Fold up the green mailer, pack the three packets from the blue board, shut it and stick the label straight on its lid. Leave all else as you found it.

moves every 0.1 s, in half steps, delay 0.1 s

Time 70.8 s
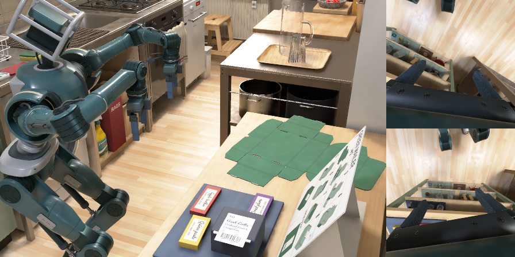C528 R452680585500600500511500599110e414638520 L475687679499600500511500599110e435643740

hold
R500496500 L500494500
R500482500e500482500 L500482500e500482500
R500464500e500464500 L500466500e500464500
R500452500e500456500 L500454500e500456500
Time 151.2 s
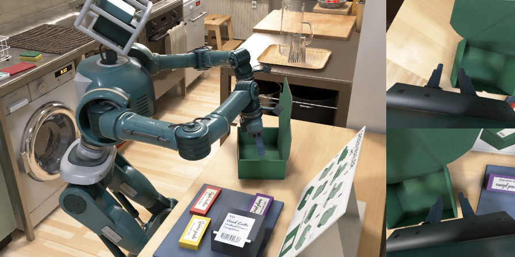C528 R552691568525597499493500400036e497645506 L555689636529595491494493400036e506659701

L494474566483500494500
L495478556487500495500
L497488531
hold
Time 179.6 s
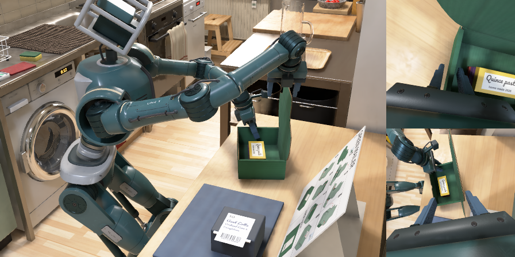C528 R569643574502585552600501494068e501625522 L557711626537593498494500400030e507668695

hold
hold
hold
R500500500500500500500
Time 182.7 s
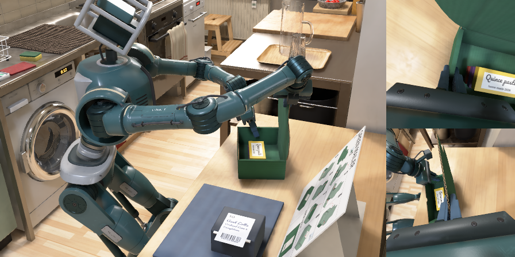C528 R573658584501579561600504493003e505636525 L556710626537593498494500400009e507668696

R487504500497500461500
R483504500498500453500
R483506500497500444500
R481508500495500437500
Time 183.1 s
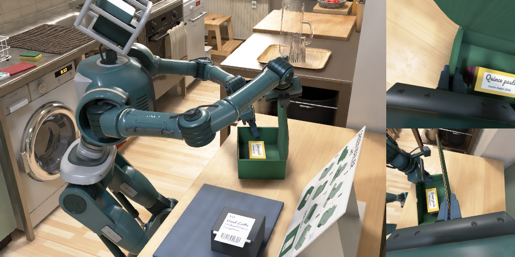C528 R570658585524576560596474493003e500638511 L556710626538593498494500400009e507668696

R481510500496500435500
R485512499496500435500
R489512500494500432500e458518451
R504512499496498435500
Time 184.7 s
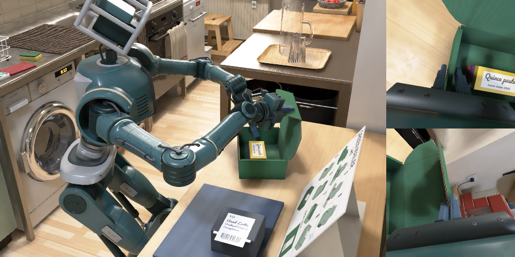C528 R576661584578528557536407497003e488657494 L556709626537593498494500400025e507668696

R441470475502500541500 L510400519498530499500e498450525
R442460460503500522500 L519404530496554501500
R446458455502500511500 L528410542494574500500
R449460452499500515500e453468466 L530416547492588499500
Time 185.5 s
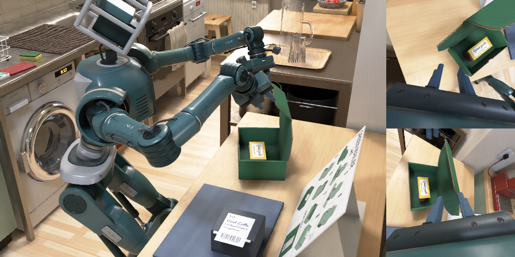C528 R554647566548570554584446496035e477637486 L566671641518590461416493446034e503653706

R541544455493504561500 L550482497496572499500
R542546471496502541500 L545496488496554499500
R540540476496502528500 L541502487496544499500
R542540479498504525500 L536506487499538497500
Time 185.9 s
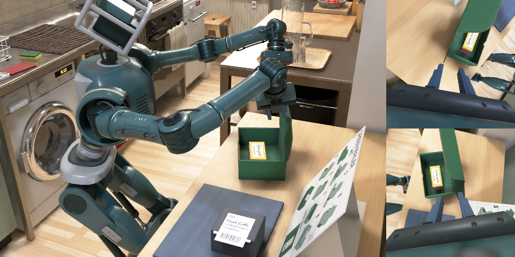C528 R562656558517585550599483496035e488634496 L576667640496588453401492493034e511647692

R541540481498504525500 L520506492501522498500
R539538480496502522500 L507502498
R541536481496502522500
R528528487497502516500
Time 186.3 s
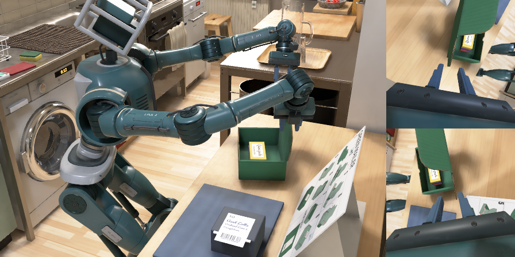C528 R571664553501588548600502494035e498635508 L579668639490588453401492507034e515642680

R512514496497500508500
hold
hold
R500502500501502498500 L499506497
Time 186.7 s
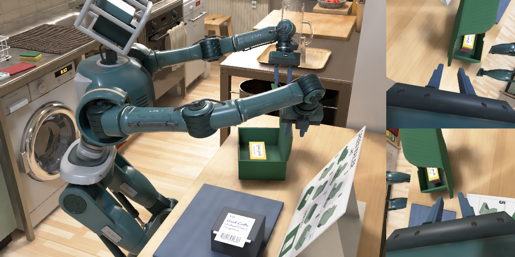C528 R573667552496588547600508494035e503635518 L579668639490588454401493507034e515642680

R499520508 L496522486499500497500
R497538516499504496500 L496540475
R494548521499504496500 L496548471499500497500
R496544518499504496500 L496544471499500496500
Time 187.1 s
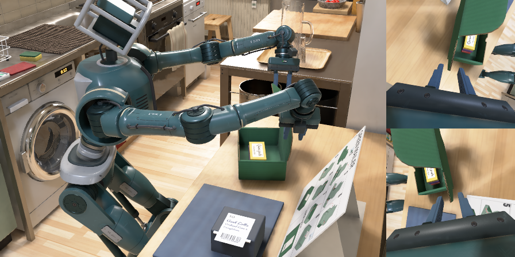C528 R573672555499588547600505492035e501638514 L579674635492588453400494507034e515646682

R498526512 L495526483
hold
R500500500 L500500500
hold
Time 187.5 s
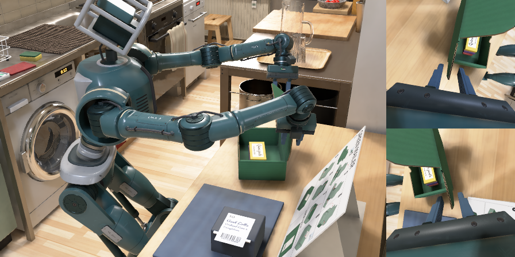C528 R572677557501588547599504490035e500641511 L578679632493588453400496507034e514650683

R500500500502500501491 L500500500500500500491
L500500500
hold
R500500500500500500491 L500500500500500500491
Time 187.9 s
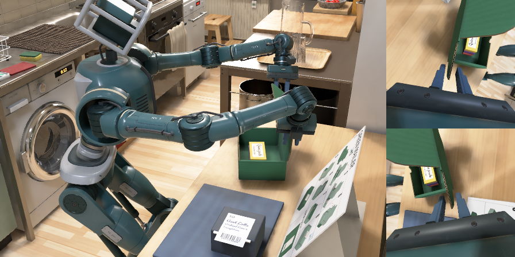C528 R572677557501588547599504490026e500641511 L578679632493588453400496507025e514650683

hold
R500500500500500500493 L500500500500500500493
hold
R500500500500500500496 L500500500500500500497
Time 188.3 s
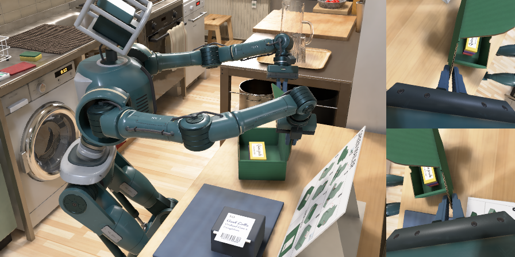C528 R572677557501588547599504490010e500641511 L578679632493588453400496507009e514650683

hold
R500500500500500500497 L500500500500500500497
hold
hold
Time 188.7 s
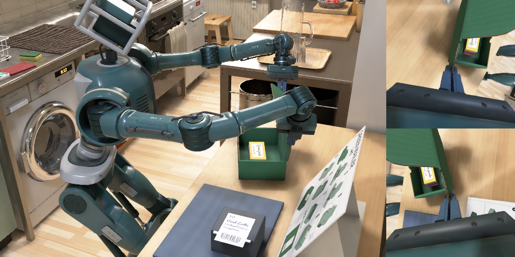C528 R573677557501588547599504490002e500641511 L578679632494588453400496506002e514650683

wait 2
R490500503498528499500 L490500499500474500500
R478500507496554499500e456490433 L478500496503446499500
R473500510497562497500e456484438 L472502494501436498500
R476500513498562499500e461482454 L473502492501438498500
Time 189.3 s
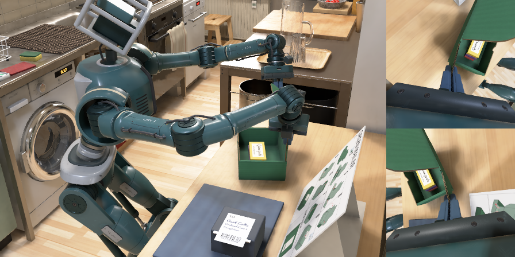C528 R570677557515588544593502464002e495641503 L575679632507589454402497480002e511653691

R479502516498562499500e470478470 L476502489502438501500
R481502517498562499500 L478504486500438500500
R483502519500562500500 L478504484500438500500
R484502520499562502500 L481504483500438500500
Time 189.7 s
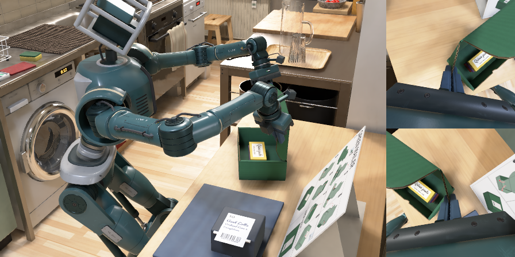C528 R565677560535588531566500425002e488636495 L570678630530588463423500437002e506656701

R488502521499560502500 L484504479499438502500
R489502524500562500500 L486506480500436500500
R489504524501562496500 L487508478499438497500
R487506525501560492500 L484510479496440492500
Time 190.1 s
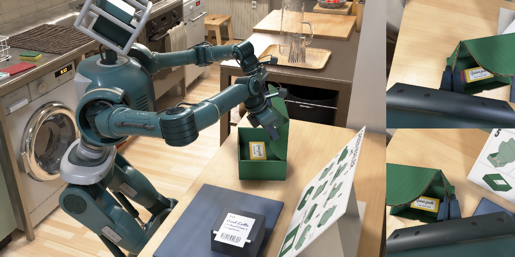C528 R562677565548587512524500403002e489630498 L566678626545587481461500408002e507654699

R483510524502554484500 L481514481495444485500
R480516520502548475500e518486532 L478520484492448476500
R472528513501532460500 L474530491491466461500
R466534507499516451500 L468538499492484450500
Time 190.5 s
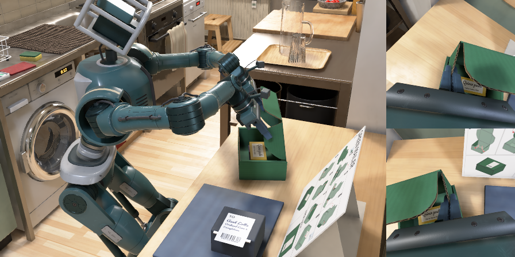C528 R559679569561579494488501401002e493626505 L562680622560580497497499400002e510655693

R473528503496504463500 L473532503496496463500
R485520501497498480500 L486522504499502478500
R492516499496496486500 L492518504502502484500
R492514499496496486500e504508506 L492518504501502485500
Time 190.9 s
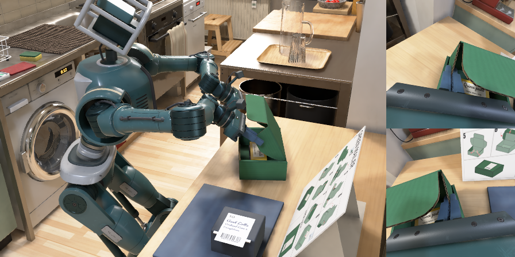C528 R553685570583555490485504401002e495631505 L556686622583556498501496400002e508662697

R492514499496498486500 L491518501501504485500e493510508
R490514499496498486500 L490518499502506484500e505454504
R492512499498496489500 L492516504502504488500e511416504
L496510505501502496500e506442500
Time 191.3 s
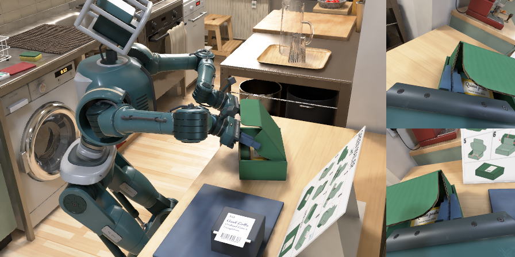C528 R551688570589544490487504401002e496634506 L554689622590544496497496400002e507660698

R499502502
R499500502499500502500
hold
hold
L501504503499498502540
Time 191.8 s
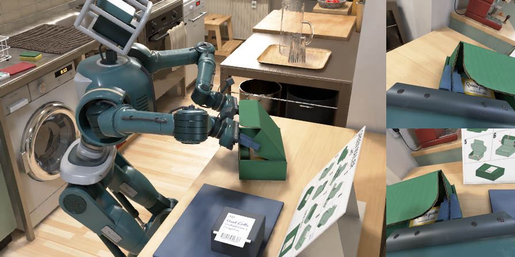C528 R550688570590543491488503401002e496634506 L554689622590543496497497400002e508653698

L501504503499498502540
L501502503501500503540
L502500501502500501540
L502500501500500500537
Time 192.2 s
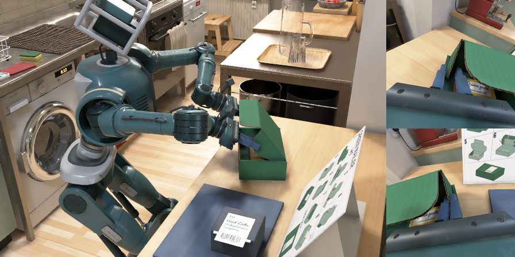C528 R550688570590543491488503401002e496634506 L554690622590544496497497400027e508653698

R500502500
hold
hold
hold
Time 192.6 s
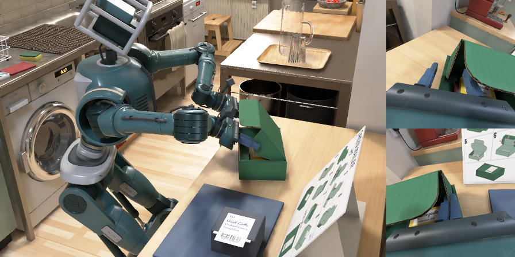C528 R550688570590543491488503401002e496634506 L554690622590544496497497400060e508653699

hold
L488492510
L458478528
L452468546505508504500
L477466560514522514500
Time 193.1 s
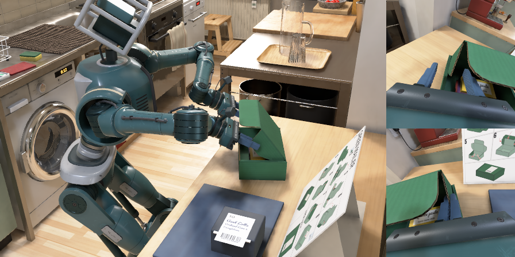C528 R550688570590543491488503401002e496634506 L550688625590544496497497400060e506652701

L496462552521538524500
L499454525528552533500e426432569
L497446503531560537500
L493446495533560539500
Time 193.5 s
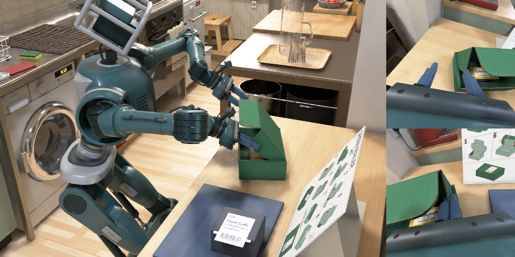C528 R550688570590543491488503401002e496634506 L547679635578560481470509405060e491641719

L492444497533562539500
L493448489535566540500
L494454475538570543500
L500472451538570543500
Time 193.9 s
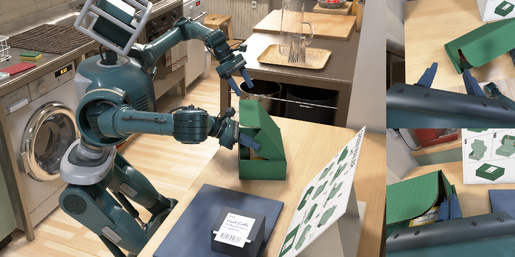C528 R550688570590543491488503401002e496634506 L546666634544585470427514433060e490630718

L509492427536568542500
L514506414533562539500
L518510413530556534500
L515516423526548528500
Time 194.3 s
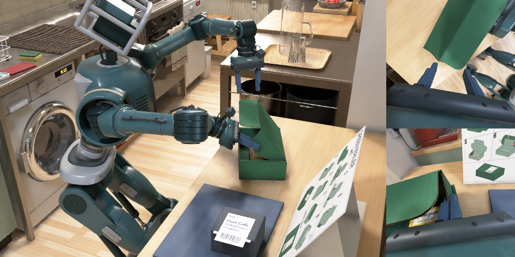C528 R550688570590543491488503401002e496634506 L547663620501599483402498480060e507624691

L508526437520536520500
L501538456511522510500
L497544471503508503500
L497536484
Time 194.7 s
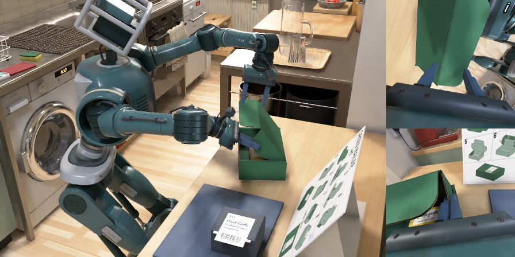C528 R550688570590543491489503401002e496634506 L549668606483598500402483505060e513626664

L498516493
L499506497500500500500
hold
hold
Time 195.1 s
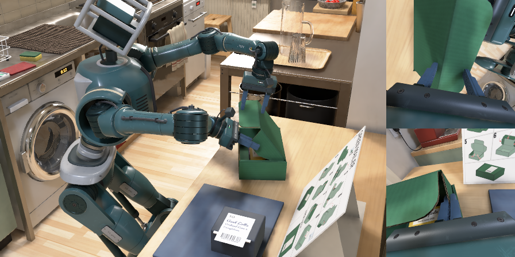C528 R550688570590543491488503401002e496634506 L548673603482598501402482507060e514628663

R502500501501500503520
hold
R502500501500500500500
R500500500
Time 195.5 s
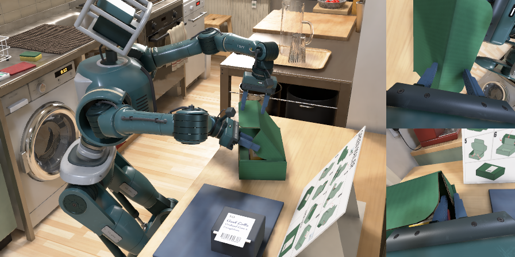C528 R550688570590543491488503401021e496634506 L548673603482598501402482507060e514628663

hold
hold
R480490497
R444472495
R439470476506506506500
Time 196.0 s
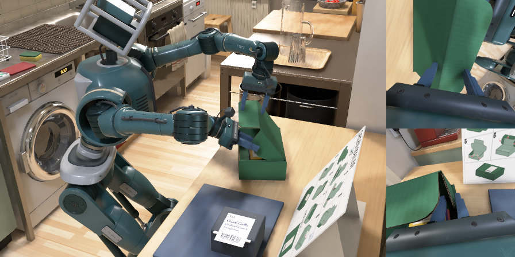C528 R549687570590543491489503401022e496634505 L548673603482598501402482507060e514628663

R468488448518518515500e461492450
R496508441534530529500e454498443
R505516457549542541500e464504458
R508516473559552549500e476508472
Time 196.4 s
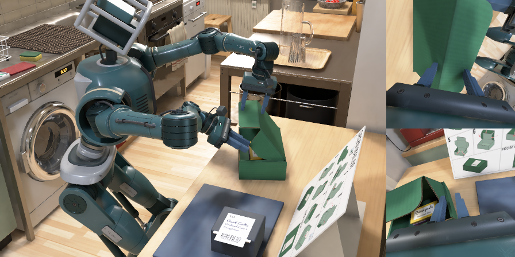C528 R541685561582555487475515404022e488632496 L548673603482598501402482507060e514628663

R508514484563556554500e485514482
R508514490566558558500e487516483
R506512496567556556500e488518485
R506510502567556556500
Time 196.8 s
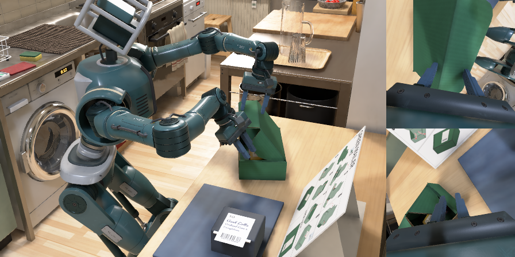C528 R543688557548587495430535437022e484635491 L548673603482598501402482507060e514628663

R506512506567556556500
R509514512564554553500
R510514519555548547500
R509526533541534534500
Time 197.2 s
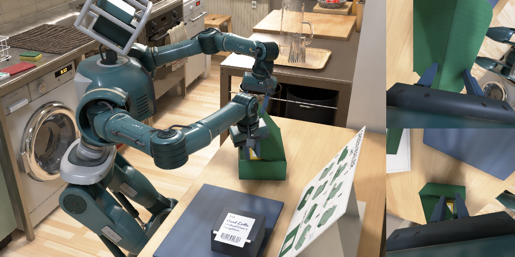C528 R544690558514595529402517489022e483642489 L548673603482598501402482507060e514628663

R507546547523518519500
R504554544508506507500
R502550524502502501500
R501532504
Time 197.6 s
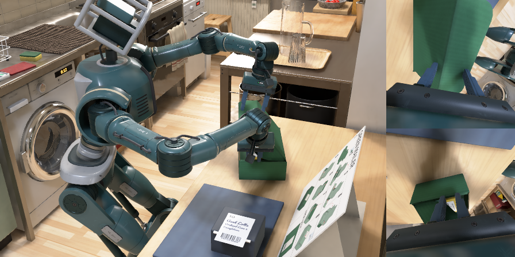C528 R546699566504588546400500507022e486649492 L548673603482598501402482507060e514628663

R501524498
hold
hold
L490516503500500483500
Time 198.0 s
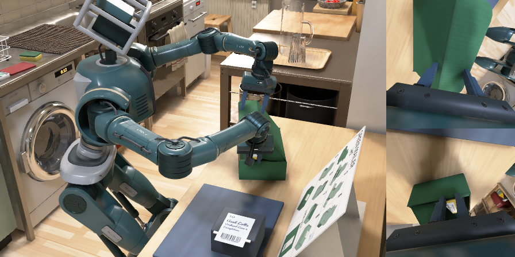C528 R546700567505588548400501508023e486650492 L548673603482598501402482507060e514628663

L477530505498500465500
L475538506496500458500
L482540502496500456500
L497542501497500454500e490488535
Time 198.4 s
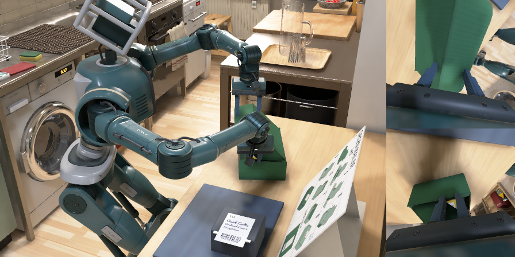C528 R546700567505588548400501508023e486650492 L544678604504600499400504507060e513626673

L515544499497500461500e494492517
L529538497498500487500
L536534496500500513500
L537532496503500527500
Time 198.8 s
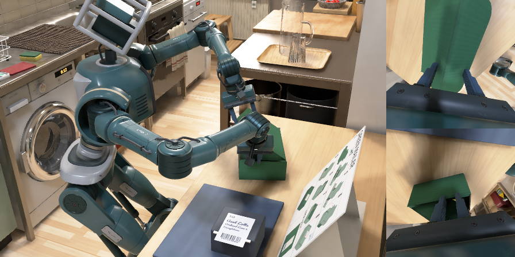C528 R546700567505588548400501508023e486650492 L545686604529596497405529507060e512625677

L533534497503500529500
L511538498500500513500
L489540500500500494500
L487528502499500491500
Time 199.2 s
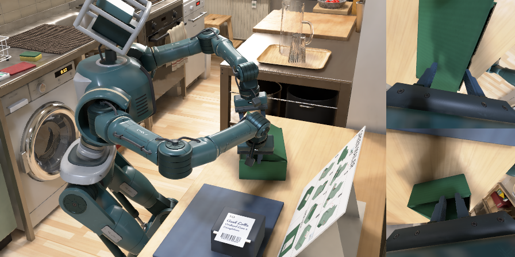C528 R546700567505588548400501508022e486650492 L550692603514599499401514507061e514631673

hold
hold
hold
L482510502501500509500
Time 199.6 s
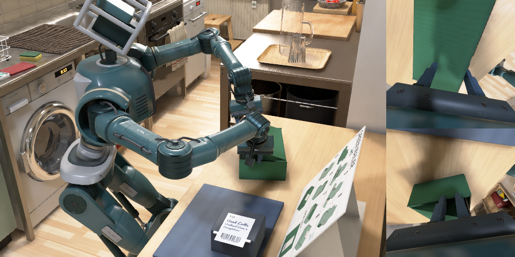C528 R546700567505588548400501508022e486650492 L548695603519598498402519507061e514631675

L463516502502500513500
L463526502501500520500
L476530502501500522500
L487532500500500517500
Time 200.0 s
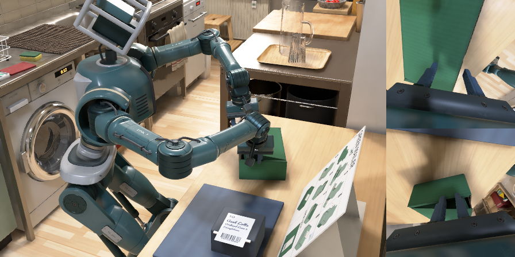C528 R546700567505588548400501508022e486650492 L543698604512599499401512507060e514633675

L494530500501500509500
L496520499
L498512499
hold
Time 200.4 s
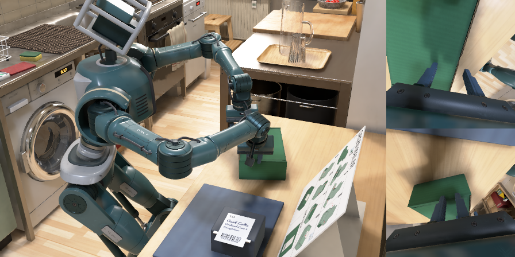C528 R546700567505588548400501508022e486650492 L541703604505600499400506507060e515636675

hold
R482484485473498503512 L507476505501486504468
R465448466448494503500 L517444512500466506500
R463428449441476492500 L534440523497438503500
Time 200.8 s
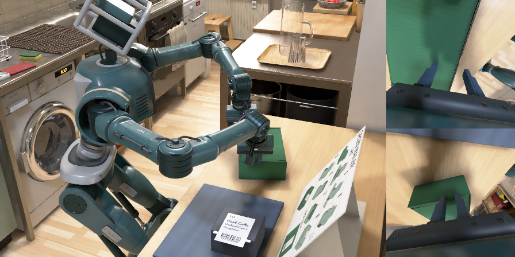C528 R545700566503591542400500508022e487648492 L541701604505600500400505503060e515635675

R466442428443452486500 L544462531497416501500
R475468415454428481500e476460485 L550478533497408501500
R482486409461412480500 L552480533499406502500
R484494409464406487500 L549478535499404502500e496484499
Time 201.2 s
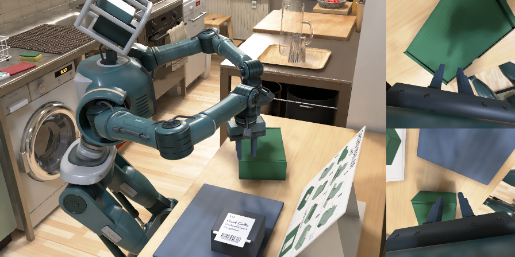C528 R538688554505600508402507482034e485636492 L549692609503600500410503456029e514631677

R487498412468406495500 L548480532498406499500e497484497
R490498416468406501500 L550482533498406499500e497488497
R491496418468406508500 L550482533497408501500
R491496423471404511500 L552480533497406501500
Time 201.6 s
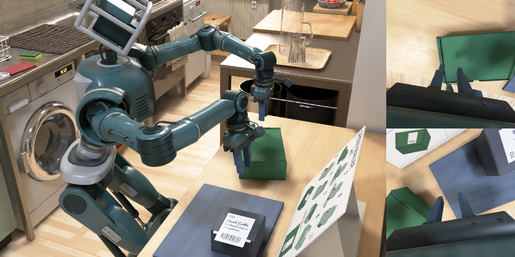C528 R535687532516598488446499416034e474636484 L561687618501600500471501404028e513628676

R491498423472402513500 L546482531499412502500
R493498425476404515500 L527488518500446500500
R491496429478404515500e449506476
R491496431483402513500e441508475
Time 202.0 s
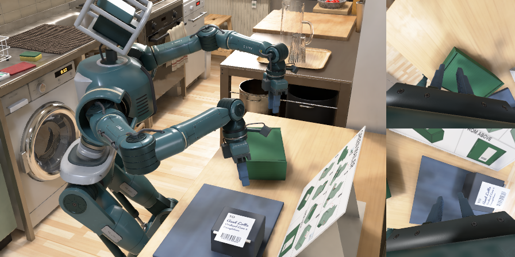C528 R533686515519596480517477404034e465638478 L570683624500600500530500405028e513628674

R490498433486400510500e435516475
R489498435490400505500
R486496438491404501500
R484498439490404499500
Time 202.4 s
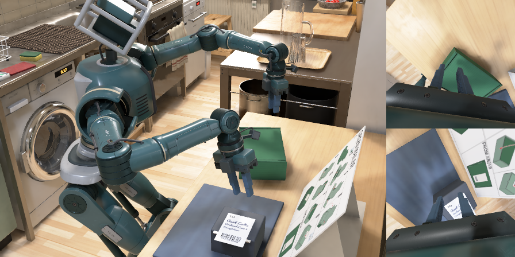C528 R531685500526596486578471445034e451641472 L571683624500600500531500405028e513628674

R483498441489404494500
R480498444489408490500
R478498443490408486500
R478496443490408488500
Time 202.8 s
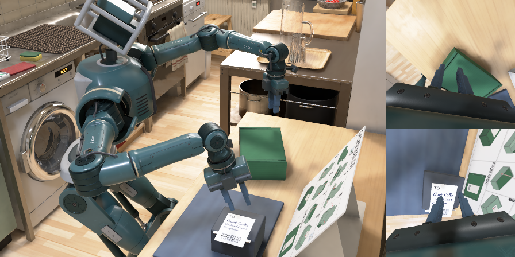C528 R527685487535594501593465512034e436647470 L570683624500600500530500405028e513628674

R476498443486408491500
R474498442484408492500
R471498439486406493500
R475498446487420493500
